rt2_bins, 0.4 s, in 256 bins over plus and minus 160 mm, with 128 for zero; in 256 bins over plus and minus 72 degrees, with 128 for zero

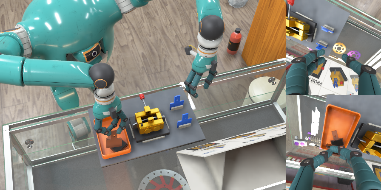R 542 -109 106, 16 -5 -99, 0 100 -5, 2, tips 0 -9 144, 12 -1 141, -12 20 147. L 588 210 148, 14 -14 -98, -7 99 -15, 42, tips 0 30 146, 12 -29 147, -12 -29 147. Camera 1065 -325 1054, -50 32 -81, 55 83 -1

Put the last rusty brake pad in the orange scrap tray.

0 123 129 109 124 116 128 255 128 128 128 128 127 128 128 127 128 141 87 105 128 128 128 213 128 117 125 128 136 126 128 136 126
